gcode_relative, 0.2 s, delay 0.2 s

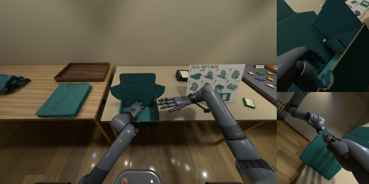R 472 -212 863, -3 46 -89, -6 89 46, 28, tips 58 103 74, 33 142 97, 6 153 102, -22 144 97. L 485 -8 813, 36 -20 -91, -78 47 -41, 60, tips 15 -14 123, 28 -92 126, 6 -90 124, -17 -91 121. Base. Head 0 45. Camera 128 0 1380, 71 0 -71, 0 -100 0

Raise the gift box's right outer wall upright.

T1 G91 G1 X0.0 Y0.0 Z0.0 A0.0 B0.0 C0.0 S28.5
T2 G91 G1 X0.3 Y4.6 Z-2.2 A0.7 B2.7 C8.3 S60.3
T2 M100 (thumb) -2.6 33.9 6.8
T2 M100 (index) 0.8 -15.6 0.3
T2 M100 (middle) 0.0 -8.7 1.5
T2 M100 (ring) 0.2 2.4 0.0
M100 (base) 0.2 0.0 0.0
